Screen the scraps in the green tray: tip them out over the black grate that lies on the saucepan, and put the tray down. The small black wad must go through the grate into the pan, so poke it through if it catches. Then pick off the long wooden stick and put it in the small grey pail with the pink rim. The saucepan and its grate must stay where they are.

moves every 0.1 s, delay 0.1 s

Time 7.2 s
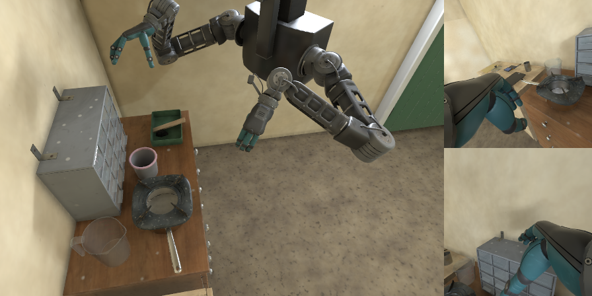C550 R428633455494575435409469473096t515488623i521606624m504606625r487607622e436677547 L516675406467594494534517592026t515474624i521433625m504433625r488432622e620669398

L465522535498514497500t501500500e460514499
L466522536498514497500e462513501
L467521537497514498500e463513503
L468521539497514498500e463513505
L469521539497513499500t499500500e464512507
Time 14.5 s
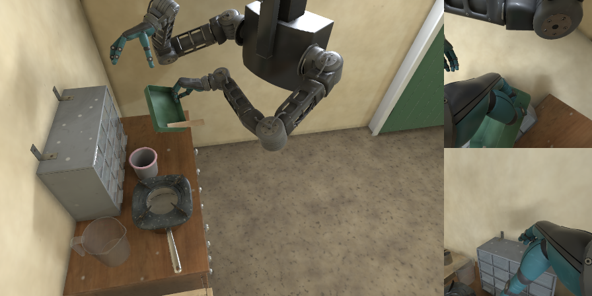C550 R428633455494575435409469473096t515488623i521606624m504606625r487607622e436677547 L451701493438576481578562496000t523456623i521445626m505452624r489458619e546684422

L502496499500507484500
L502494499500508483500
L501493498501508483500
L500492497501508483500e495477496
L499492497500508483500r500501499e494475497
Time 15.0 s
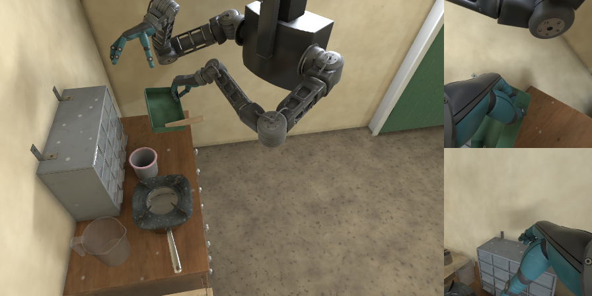C550 R428633455494575435409469473096t515488623i521606624m504606625r487607622e436677547 L453700493460591489591538486000t523456623i521445626m505452624r489458619e544675419

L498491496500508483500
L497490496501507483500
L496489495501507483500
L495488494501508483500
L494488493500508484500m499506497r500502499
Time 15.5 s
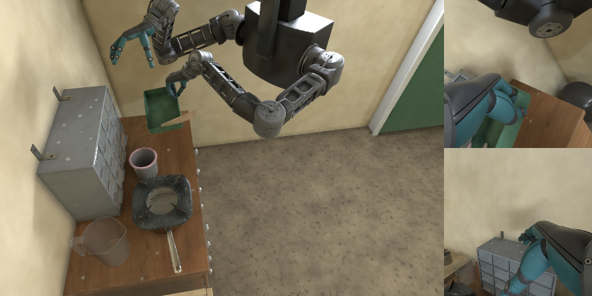C550 R428633455494575435409469473096t515488623i521606624m504606625r487607622e436677547 L452695491492600494596506471000t523456623i521445626m505452624r489458619e540664420

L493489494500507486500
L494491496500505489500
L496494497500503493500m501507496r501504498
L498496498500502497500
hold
